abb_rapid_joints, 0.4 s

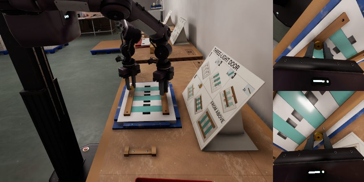R joints 84 -3 -123 58 -58 11 -163, 524 9 66, -1 0 -100, 65 76 0, 27. L joints 67 30 -101 105 -73 -24 115, 351 81 67, -1 0 -100, 75 66 -1, 27. Torso joints 806. Base. Camera 465 -772 489, -9 88 -46, 99 5 -9
T_ROB_R: MoveAbsJ [83.5,-3.4,-123.0,57.7,-58.2,11.3,-163.2], vmax, fine, tool0;
T_ROB_R: g_MoveTo 26.5;
T_ROB_L: MoveAbsJ [67.2,29.6,-101.1,105.1,-73.1,-24.5,115.0], vmax, fine, tool0;
T_ROB_L: g_MoveTo 26.6;
Set_torso [806.3];
Set_base [0.0,0.0,0.0];

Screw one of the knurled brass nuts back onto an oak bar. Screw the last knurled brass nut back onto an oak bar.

T_ROB_R: MoveAbsJ [82.7,-8.0,-124.3,53.1,-57.7,13.0,-166.3], vmax, fine, tool0;
T_ROB_R: g_MoveTo 13.5;
T_ROB_L: MoveAbsJ [69.5,20.7,-104.7,100.9,-71.8,-22.6,132.5], vmax, fine, tool0;
T_ROB_L: g_MoveTo 13.5;
Set_base [0.0,-0.1,0.0];
